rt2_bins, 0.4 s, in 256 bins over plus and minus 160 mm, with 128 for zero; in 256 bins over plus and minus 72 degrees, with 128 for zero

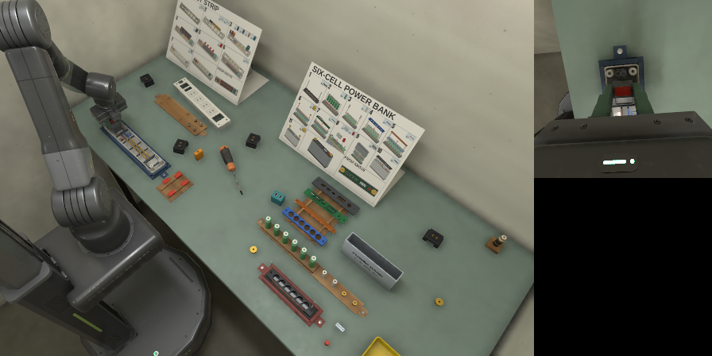R 322 354 868, 0 27 -96, 100 0 0, 31. Base. Camera 31 -693 1944, 39 38 -84, 70 -72 1

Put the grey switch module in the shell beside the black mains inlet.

0 128 128 124 128 128 128 160 128 128 128
